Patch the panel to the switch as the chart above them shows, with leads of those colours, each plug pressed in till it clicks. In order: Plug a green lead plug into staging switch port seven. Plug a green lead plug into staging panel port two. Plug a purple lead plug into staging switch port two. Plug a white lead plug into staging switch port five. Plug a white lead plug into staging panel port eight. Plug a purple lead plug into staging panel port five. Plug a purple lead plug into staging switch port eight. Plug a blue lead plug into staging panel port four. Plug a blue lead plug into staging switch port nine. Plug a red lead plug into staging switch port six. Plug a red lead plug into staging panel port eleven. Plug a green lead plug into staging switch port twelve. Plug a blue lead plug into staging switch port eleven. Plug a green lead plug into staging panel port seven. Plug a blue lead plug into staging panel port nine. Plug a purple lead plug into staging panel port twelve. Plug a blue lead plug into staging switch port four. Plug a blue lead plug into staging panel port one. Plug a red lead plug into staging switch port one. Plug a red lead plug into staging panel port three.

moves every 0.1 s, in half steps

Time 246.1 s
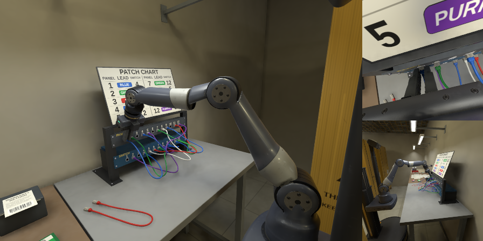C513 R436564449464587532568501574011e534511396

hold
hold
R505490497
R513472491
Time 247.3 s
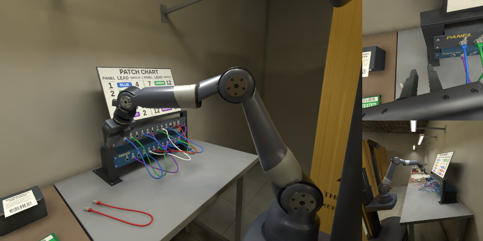C513 R428562422449580531552500585023e539505384

R476572442503486508500
R478578445503486508500
R479580449503488508500
R480580451502488506500
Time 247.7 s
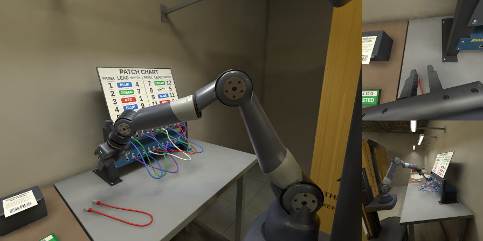C513 R422579410442576528543500590023e535507381

R482576454503488505500
R487566466503492505500
R494556476501494504500
R498546489
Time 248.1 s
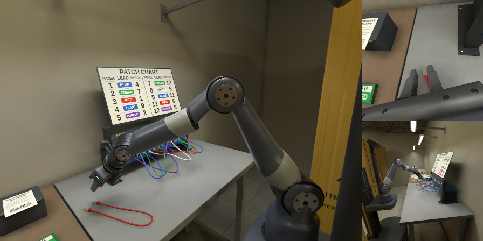C513 R419594402438574525537500593023e529511379

R501532497
R503512501
hold
hold
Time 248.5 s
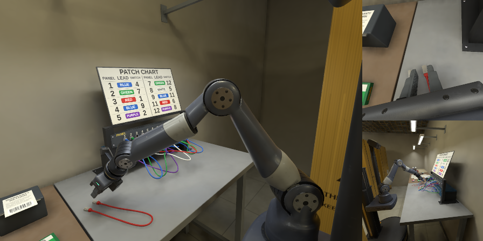C513 R419598401437574525537500593023e527512379

hold
R501514502502500503500
R499530503503498505500
R498534501503498505500
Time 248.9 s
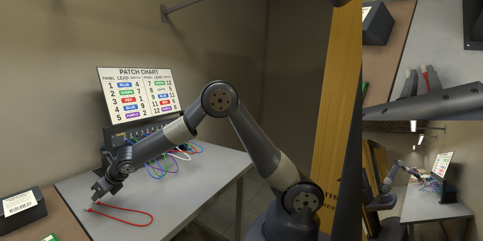C513 R418603402435572526536499593023e526513379

R499528503
R503526501
R503522501
R503514501
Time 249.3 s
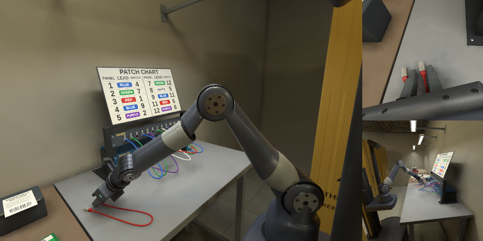C513 R418608402435571526536499593022e523516380

hold
R503502501
hold
R503502501500500500478
hold
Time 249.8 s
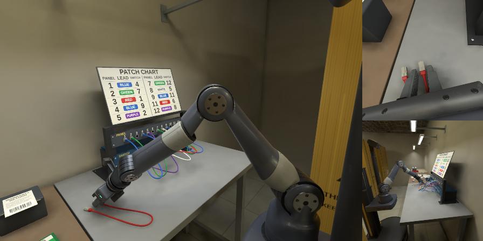C513 R418608401434571526536500593017e523516380

hold
hold
hold
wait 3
R512484507499504498500
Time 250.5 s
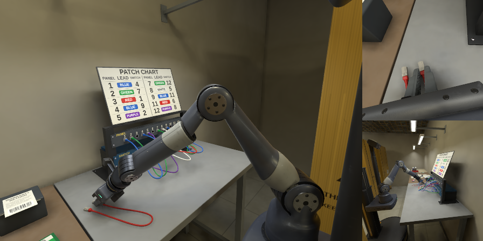C513 R418608401434571526536500593011e523516380

R522464512499510498500
R530444521499516498500
R538440528499518498500
R543444544500520500500
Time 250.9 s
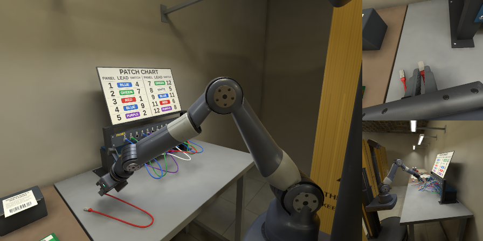C513 R424598406438572532545500589011e530510380

R546454556500520500500
R545464561500520500500
R546468566500520500500
R541474569500518500500
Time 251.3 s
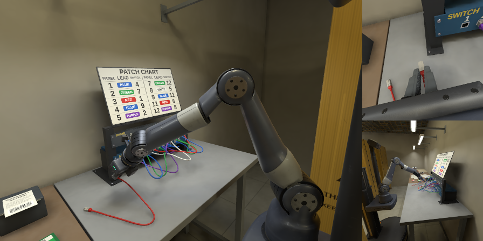C513 R434590419443572540558500581011e538505382

R536480572500516500500
R529486574501514502500
R523490571501512502500
R514498565505506504500
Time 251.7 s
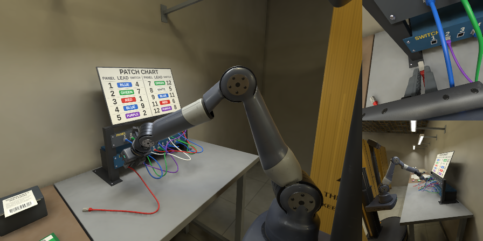C513 R440587434448571546567501575011e541504386

R507504555506498506500
R503508541507492507500
R500506533505490508500
R500504519503494505500
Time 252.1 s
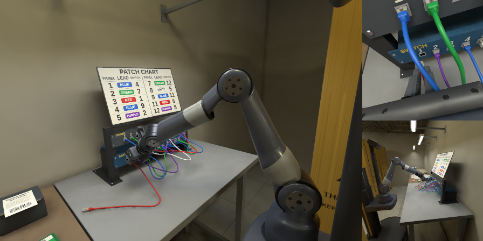C513 R440589444442566547564500577011e540505390

hold
hold
hold
hold
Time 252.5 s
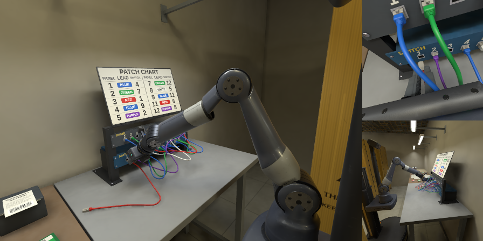C513 R440589445442566547563500578011e540505391

R499498503
R496496505
R494494509
R490494511
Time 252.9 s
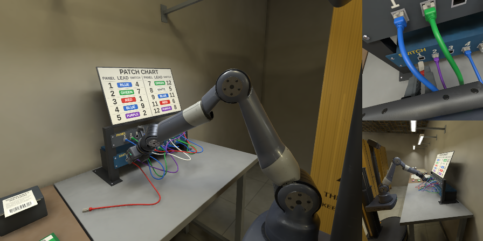C513 R439588446442566547563500578011e540506391

R492496510
R493498507
R496502505
R501506504
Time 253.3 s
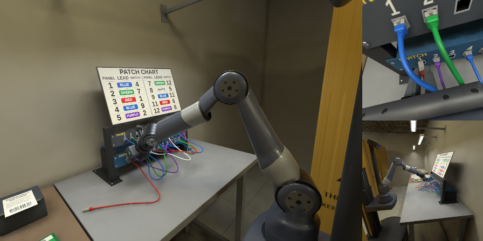C513 R438588447441566547563500578011e538507392

R503506508
R505502511
R502498511498504497500
R494498506496508493500
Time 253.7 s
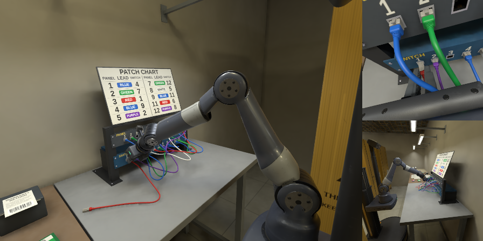C513 R438589448442567547563500577011e538507393

R493496504493512490500
R492496503493512490500
R493496504496508493500
hold
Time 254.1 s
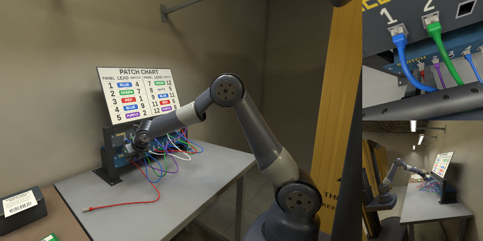C513 R437588449450572548569499572011e535509393

hold
hold
hold
R496498505
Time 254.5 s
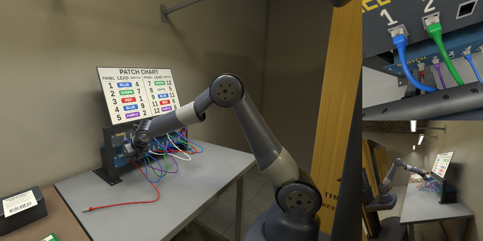C513 R437588449451572548569499572011e535509393

R494498506
R489498512
R483498518
R480498520
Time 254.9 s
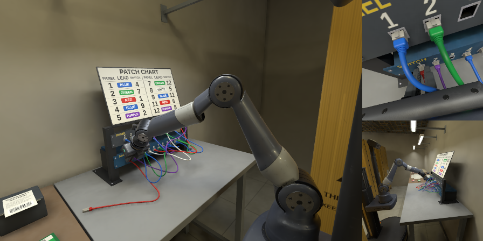C513 R436588449451573548569499572011e534509393

R480498520
hold
R485498514
R493498507
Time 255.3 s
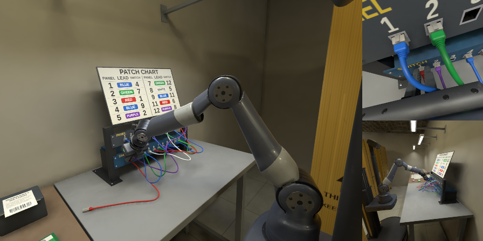C513 R435588450451573548570499572011e534510394

R498498501
R500498500
R501498502
hold
hold
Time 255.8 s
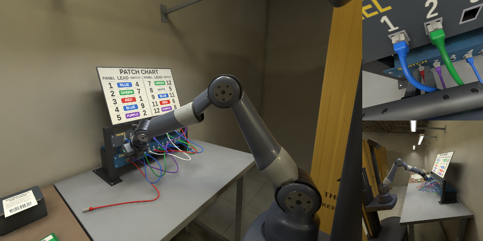C513 R435588450450572549569499572011e534509393

R501498502500500500510
R501498502500500500509
hold
hold
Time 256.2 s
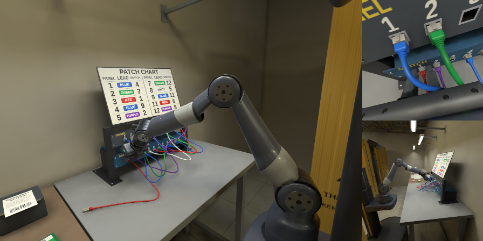C513 R435588450450572549570499572019e534509393

R507492496
R516476485
R527456475
R532438469
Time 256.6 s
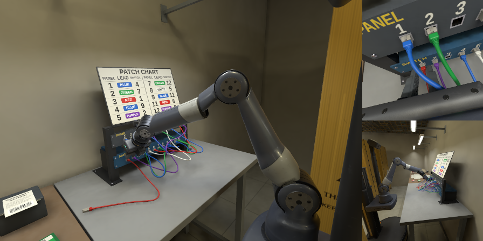C513 R439581446450572549570499572019e539506391

R533426471
R530420476
R520418475500496500500
R511418469497492499500
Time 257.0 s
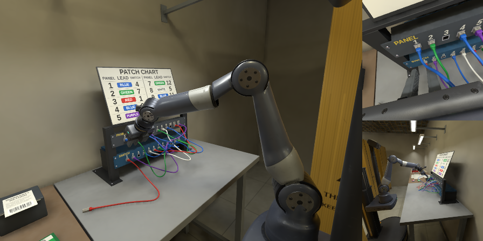C513 R444565440449572547568499573020e549500386

R492436455495478496503
R463456433495458492500
R444488422493446490500
R439518418494442487500
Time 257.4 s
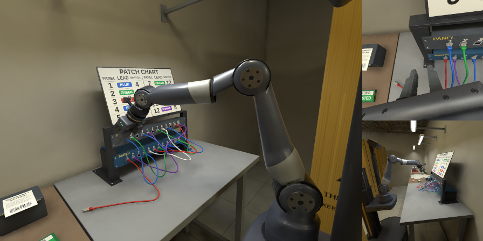C513 R435558425442577526541500591023e549500385

R446542421494444487500
R452562424495448489500
R459572431498454489500
R464578435499456491500
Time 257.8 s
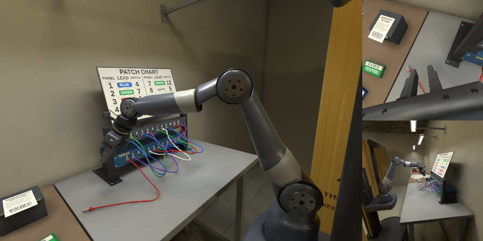C513 R424572409444583503504500600023e538506386

R468578440499458491500
R468580440501458490500
R471578445502462492500
R479568457501470494500
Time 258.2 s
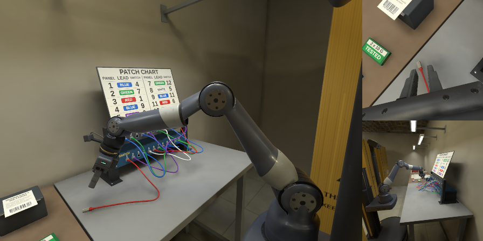C513 R417589396452587488475499597023e526514386

R486558468499478496500
R495550484
R501534497500498500500
hold
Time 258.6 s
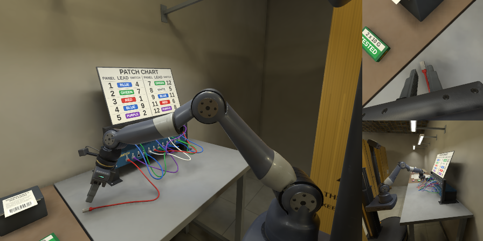C513 R416599393454587484468500595023e520519387

hold
R503498501
hold
R503508501
R502524499500498500500
